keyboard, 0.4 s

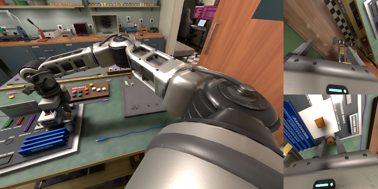R -334 367 302, 0 100 1, -21 -1 98, 30. L -499 122 -204, 0 100 0, 57 0 82, 110. Base. Head -55 40. Camera 439, 0 64 77, 100 0 0

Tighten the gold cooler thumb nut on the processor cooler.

R> q51
